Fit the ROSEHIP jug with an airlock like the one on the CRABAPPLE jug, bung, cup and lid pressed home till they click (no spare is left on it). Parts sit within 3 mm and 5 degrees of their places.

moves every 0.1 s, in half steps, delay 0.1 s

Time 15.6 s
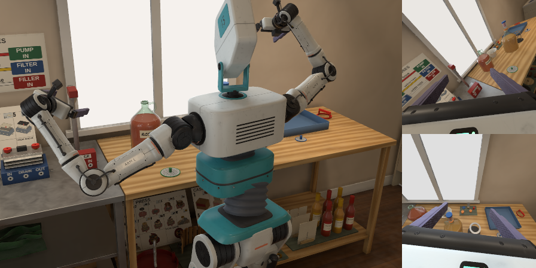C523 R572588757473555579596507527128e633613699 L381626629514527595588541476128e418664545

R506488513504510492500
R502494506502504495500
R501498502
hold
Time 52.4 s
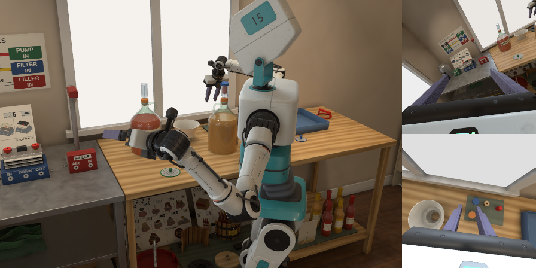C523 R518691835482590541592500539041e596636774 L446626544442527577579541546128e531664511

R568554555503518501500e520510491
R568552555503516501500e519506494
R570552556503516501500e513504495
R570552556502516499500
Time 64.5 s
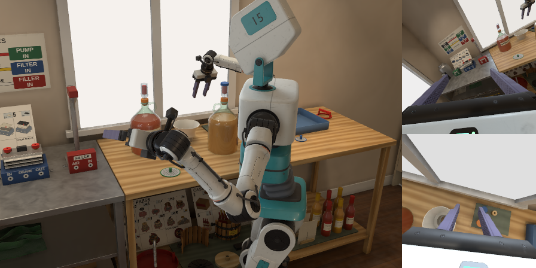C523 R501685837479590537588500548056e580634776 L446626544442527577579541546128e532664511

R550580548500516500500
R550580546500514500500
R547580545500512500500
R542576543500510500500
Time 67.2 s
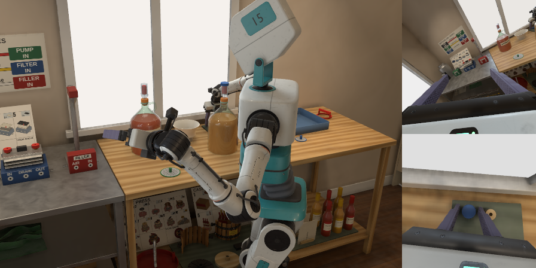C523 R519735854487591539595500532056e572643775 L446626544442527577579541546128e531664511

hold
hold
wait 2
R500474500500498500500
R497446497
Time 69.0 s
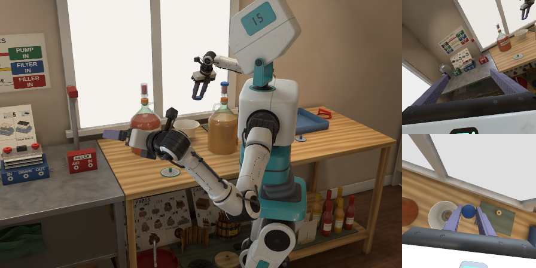C523 R496682827475591534581501558041e582634776 L446626544442527577579541546128e531665511

R449434439500482500500e468478498
R449436437500482500500
R446438436500480500500
R446440436500480500500
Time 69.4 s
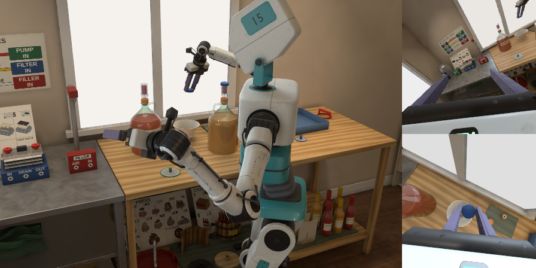C523 R485667813471591530572500569041e575630776 L446626544442527577579541546128e531664511

R446442436498482501500
R445446432498484501500
R444448430500484500500
R442450431500482500500
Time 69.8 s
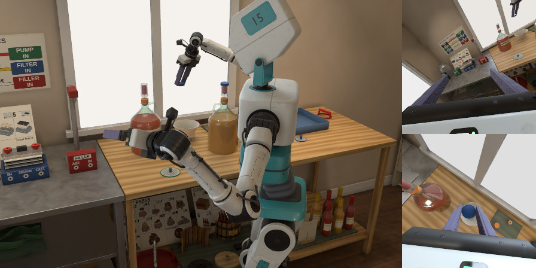C523 R472654798467591525562501579041e564625774 L446626544442527577579541546128e531664511

R441456427500482500500e449466480
R440460425500484500500
R439464426500486500500
R438472424500486500500
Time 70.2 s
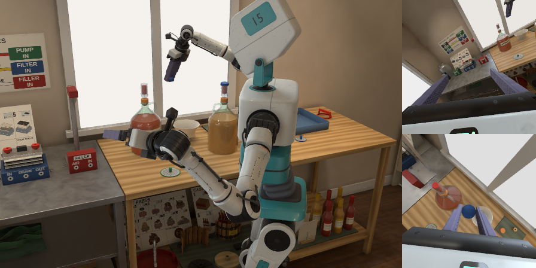C523 R459644781464591521551500586041e552618769 L446626544442527577579541546128e531665511

R438480424501488502500
R440488425499490503500
R451494438498492501500
R464500457500494500500
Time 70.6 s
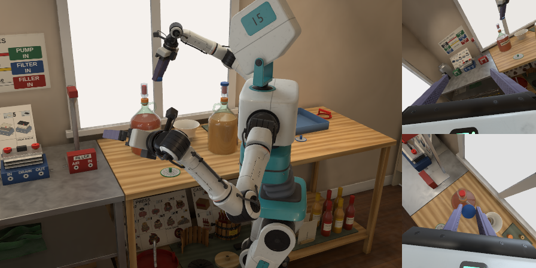C523 R445640763463591517543501590041e537613760 L446626543442527577579541546128e531664511

R482502479501496502500
hold
hold
hold
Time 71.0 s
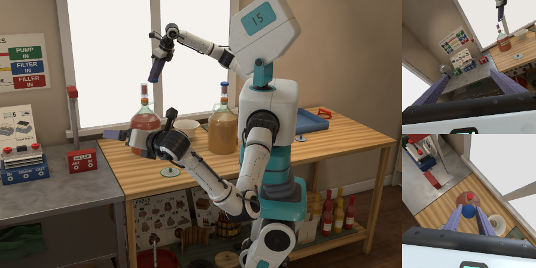C523 R443641760461591517542501591041e535613759 L446626544442527577579541546128e531664511

hold
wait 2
R478502510
R456506519501500497500
R447510525
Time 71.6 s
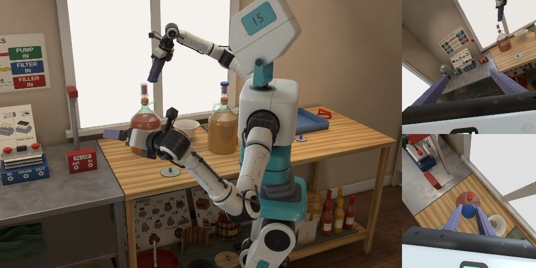C523 R441641761461591517541501591041e534612758 L446626544442527577579541546128e531664511

R449508524
R464510519
R480514509
R491518503
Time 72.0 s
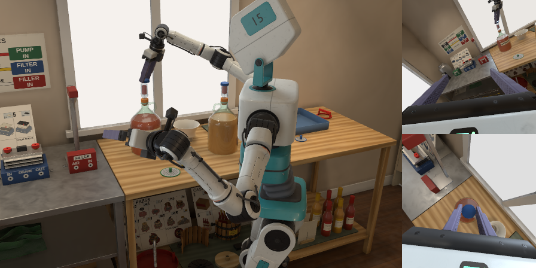C523 R431643766463591517541500591041e524612749 L446626544442527577579541546128e531664511

R497518503
hold
hold
hold
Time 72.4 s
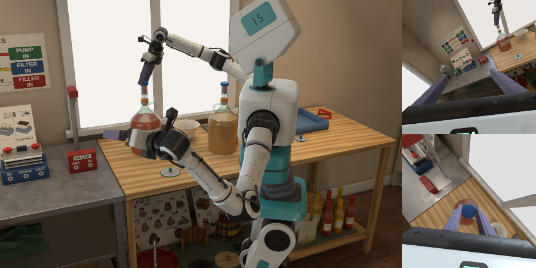C523 R430646766462591517541500591041e524613750 L446626544442527577579541546128e531664511

R500504500
R500508500
R500512500499500498500
R501512502
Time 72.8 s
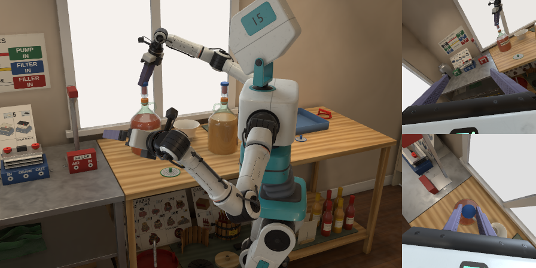C523 R429647766463591517541500591041e524614750 L446626543442527577579541546128e531664511

R499516503
R499520504499500496500
R499522504
R499520504
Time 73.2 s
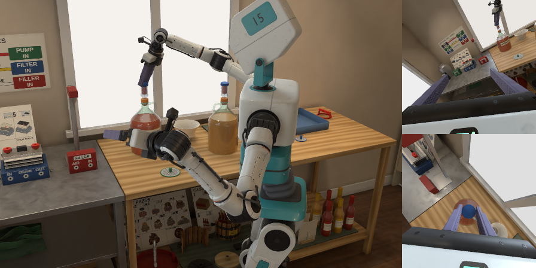C523 R430647766462591517541500591041e524614750 L446626543442526577579541546128e531665511

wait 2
R499516504501500496518
R499512503501500497500
R499510503
hold
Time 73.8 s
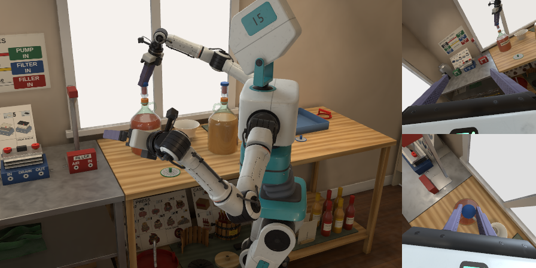C523 R430647766463591517541500591041e524614750 L446626543442527577579541546128e531665511

hold
hold
hold
hold
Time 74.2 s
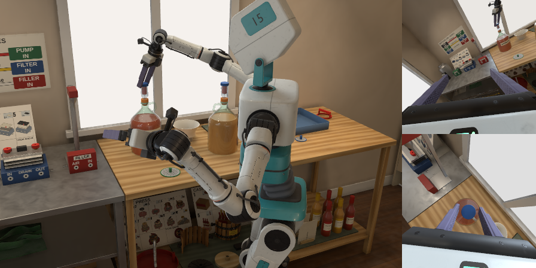C523 R429649766463591517541499591059e524614750 L446626543442527577579541546128e531664511

R500512500500506500503
R502522499501512502500
R501528502501516502500
R501528502501516502500
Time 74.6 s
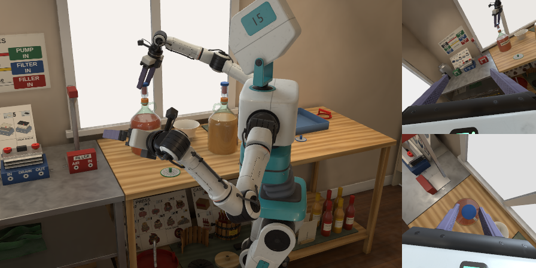C523 R429651766464591519545499589059e524615751 L446626543442527577579541546128e531664511

R500528500501514502500
R500526500501514502500
R501524502501516502500
R501524502501516502500
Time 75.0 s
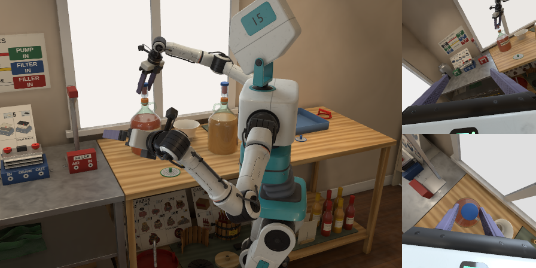C523 R430658767465591525557500582062e525619753 L446626544442527577579541546128e531664511

R500522500501514502500
R501522502501514502500
R500522500500516500500
R500522500500514500500
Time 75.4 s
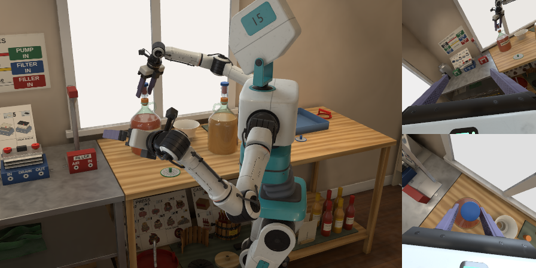C523 R430662767467590528565500576062e525620753 L446626544442527577579541546128e531664511

R500522500501510502500
R502520499501506502500
R502514499
hold
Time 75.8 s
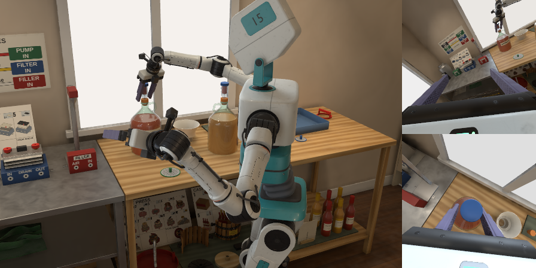C523 R430667767468590531571501570062e524622753 L446626544442527577579541546128e531664511

hold
R501498502500500500464
hold
hold
hold
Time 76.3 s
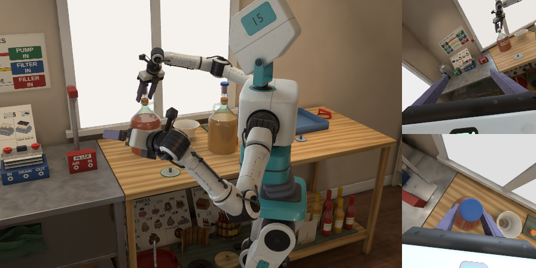C523 R430668767469590531571501570062e524622753 L446626544442527577579541546128e531664511

hold
hold
hold
hold
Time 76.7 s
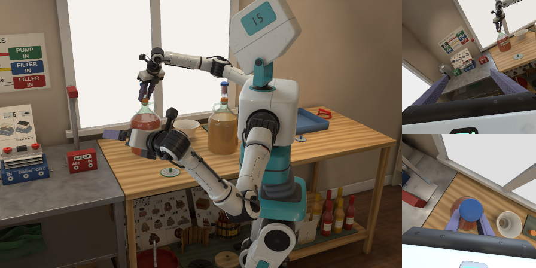C523 R430668767469590531571501570037e524622753 L446626544442527577579541546128e531664511

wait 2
R500506500499500498500
R500510500
R501514502
R501518502499500496500
hold
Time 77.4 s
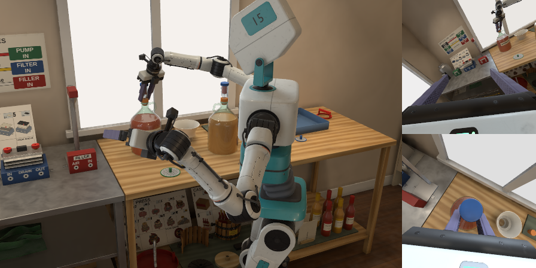C523 R430668767469590531571501570037e524622753 L446626543442527577579541546128e531664511

hold
R500512500499500498525
R500506500
R500504500
R500504500500500500500
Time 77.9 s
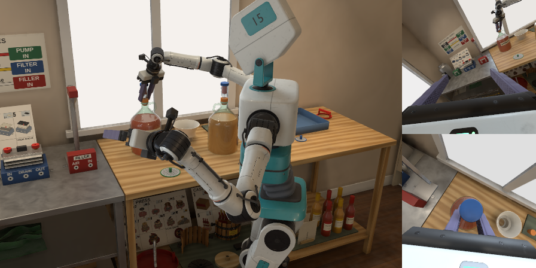C523 R430668767469590531572500570037e524622753 L446626544442527577579541546128e531665511

hold
hold
hold
hold
R513482487
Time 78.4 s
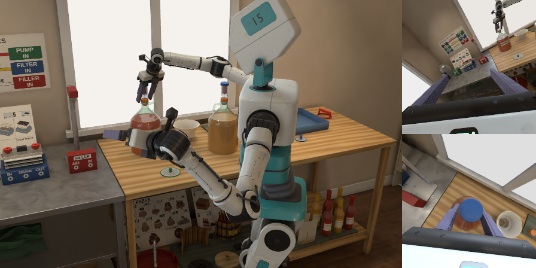C523 R430668767469590531572500570062e524623753 L446626544442527577579541546128e531664511

R526462472500500500528
R536444462503500501500e524472513
R541436459503500503500e525466512
R543428458506500504500
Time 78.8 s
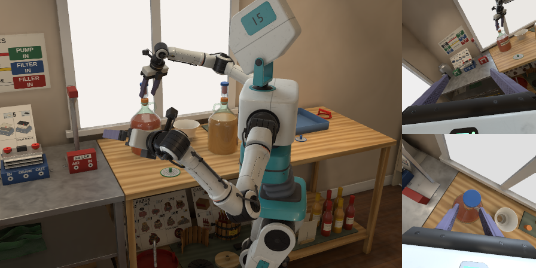C523 R436658760468589532571500570062e527619755 L446626544442527577579541546128e531664511

R543420458509500508500
R544416455510500509500
R543420458509500508500
R533436466506500504500
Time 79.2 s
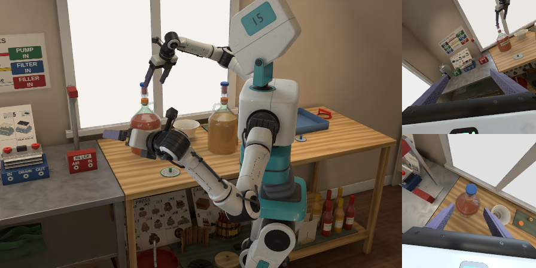C523 R446641751462584538571501570090e533612757 L446626544442527577579541546128e531664511

R523454475503500503500
R513476487
hold
R500500500
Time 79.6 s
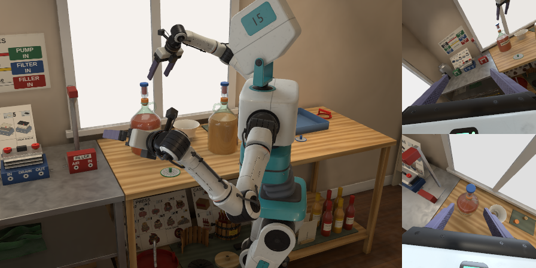C523 R450632746460582540571501570090e535607757 L446626544442527577579541546128e531664511

hold
R498502501500500500472
R491518510499500498500
R479538520496500495500
R472552529494500494500
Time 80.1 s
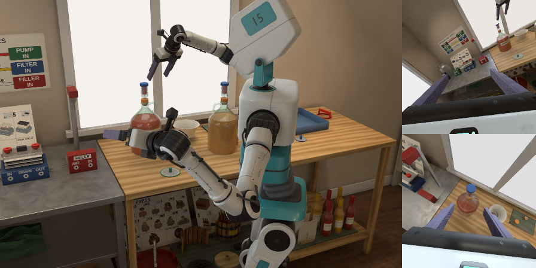C523 R449634747460583540571500570090e535608757 L446626543442527577579541546128e531664511

R469558532494500494500
R467560533494500494500
R465562533494500494500
R467562533494500496500
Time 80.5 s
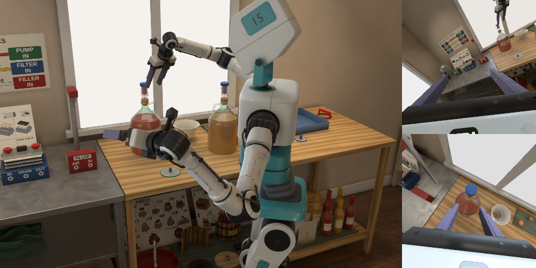C523 R441648755466587535571500570062e530615756 L446626544442527577579541546128e531664511

R469558532494500496500
R471550531497500497500
R471542527
R474536524500500500500
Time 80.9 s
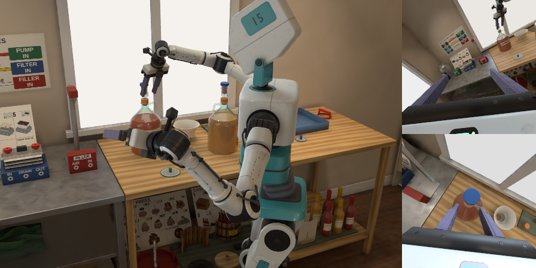C523 R434661762469590532572500570062e526620754 L446626544442527577579541546128e531664511

R478530522
R483524518
R489516512
R496508506
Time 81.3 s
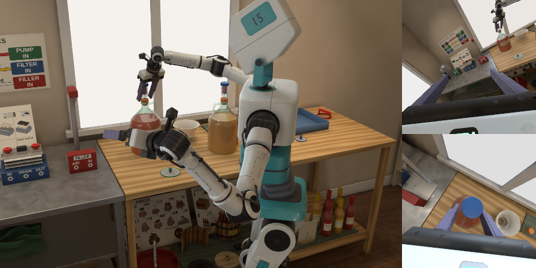C523 R430666766470590532572500570062e524622753 L446626544442527577579541546128e531664511

hold
R500500500
R500500500500500500465
hold
hold
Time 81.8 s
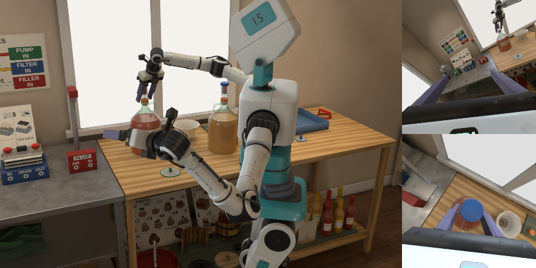C523 R430668767469590532571500570062e524622753 L446626544442527577579541546128e531664511

hold
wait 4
R497498499
R497496499
R497496499501500502500
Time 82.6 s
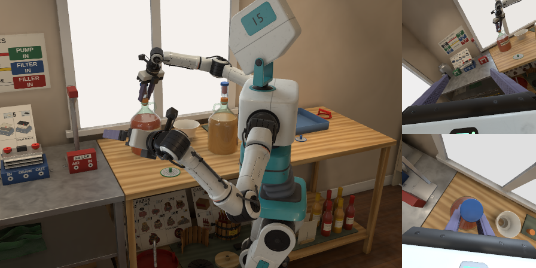C523 R430668767470590532572499570037e524622753 L446626544442527577579541546128e531664511

hold
hold
R497500499500500500525
R497502499
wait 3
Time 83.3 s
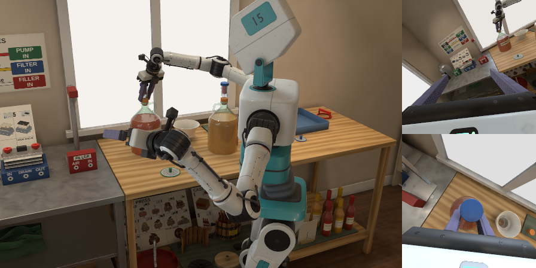C523 R430668767470590532572499570040e523622752 L446626544442527577579541546128e531664511

hold
hold
hold
R511486490
R524468477500500500528
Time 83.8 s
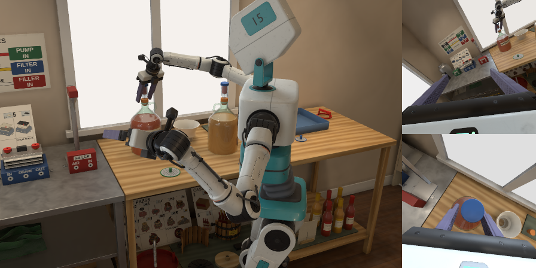C523 R430668766470590532572499570062e524622753 L446626544442527577579541546128e531665511

R530454471
R533450467501500502500e521474512
R534440465503500503500e522466509
R536428464505500502500
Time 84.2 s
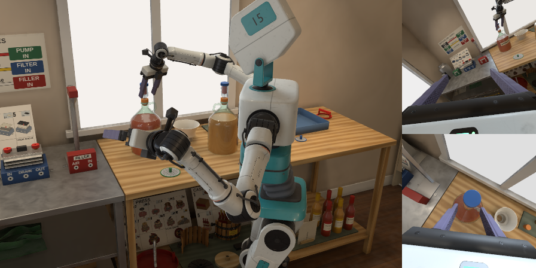C523 R436659761468589532571500570079e528618755 L446626544442527577579541546128e531664511

R536424464506500504500
R534422465506500504500
R533422467506500504500
R533422466506500506500
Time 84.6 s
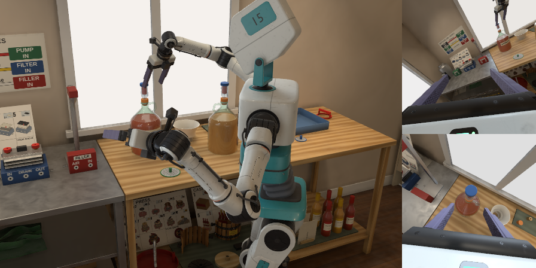C523 R445640752464586537571499570090e533609756 L446626544442527577579541546128e531664511

R533426466506500504500
R531430466503500503500e518450483
R525444474503500503500e522446484
R519460481e519460487
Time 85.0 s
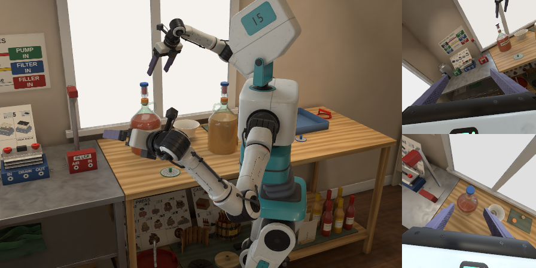C523 R451625745461583540571500570090e535602754 L446626544442527577579541546128e531665511

R509482490e510480492
R502496499500500500500
R498500501
hold
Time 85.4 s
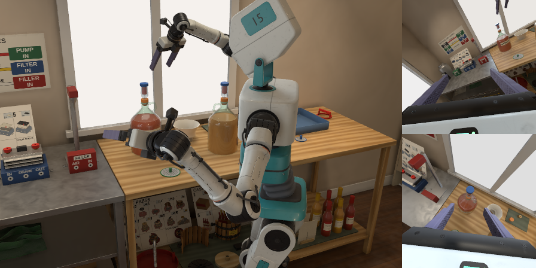C523 R454620743460582541571499570090e538596752 L446626544442527577579541546128e531665511

hold
hold
hold
hold
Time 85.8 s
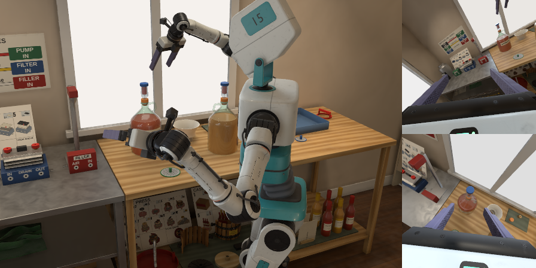C523 R453620743460582541571499570090e538596752 L446626544442527577579541546128e531664511

hold
hold
hold
hold
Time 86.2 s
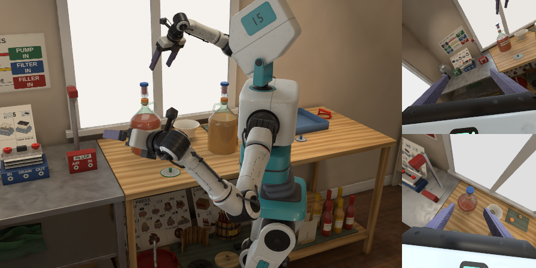C523 R453620743460582541571499570090e538596752 L446626544442527577579541546128e531664511

done
